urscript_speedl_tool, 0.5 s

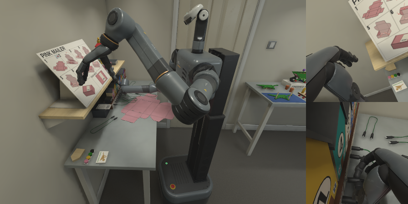R -332 719 1348, -47 88 0, 27 15 95, 0, tips 15 35 107, 25 55 110, 6 45 64, -14 43 56. L -214 219 552, 0 100 0, 99 0 15, 96, tips 17 13 122, 29 -106 123, 6 -107 125, -18 -107 121. Base. Camera 743, 0 51 86, 100 0 0

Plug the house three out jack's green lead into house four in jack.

speedl(in_tool([0.011, -0.007, 0.006, 0.00, 0.01, 0.00]), a=5) # right
rq_move(255) # right
set_thumb([-0.004, -0.001, 0.002]) # right
set_index([-0.002, -0.002, -0.001]) # right
set_middle([0.000, 0.000, 0.000]) # right
set_ring([0.000, 0.000, 0.000]) # right
speedl(in_tool([-0.003, 0.002, 0.000, 0.00, 0.00, 0.00]), a=5) # left
rq_move(0) # left
set_thumb([0.000, 0.000, 0.000]) # left
set_index([0.000, 0.000, 0.000]) # left
set_middle([0.000, 0.000, 0.000]) # left
set_ring([0.000, 0.000, 0.000]) # left
set_base([0.000, 0.000, 0.000])
